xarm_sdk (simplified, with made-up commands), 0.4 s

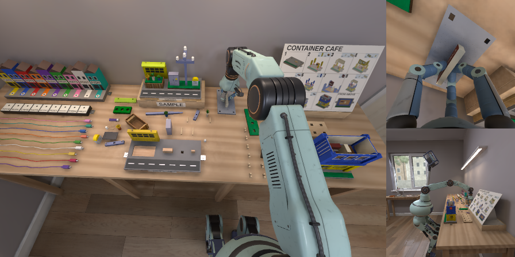R 662 66 792, 3 1 -100, 2 100 1, 7, tips 0 -16 146, 6 6 144, -7 7 143. Base. Camera 45 213 1448, 54 2 -84, 4 -100 0
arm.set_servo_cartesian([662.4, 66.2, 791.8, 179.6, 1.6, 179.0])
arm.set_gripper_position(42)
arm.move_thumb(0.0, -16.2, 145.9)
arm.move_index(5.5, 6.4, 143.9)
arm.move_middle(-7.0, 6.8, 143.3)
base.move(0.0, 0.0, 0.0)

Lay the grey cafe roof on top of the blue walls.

arm.set_servo_cartesian([662.4, 66.2, 802.9, 179.6, 1.6, 179.0])
arm.set_gripper_position(0)
arm.move_thumb(0.0, -2.7, 139.2)
arm.move_index(-0.4, -5.7, 137.9)
arm.move_middle(-3.3, -2.4, 139.4)
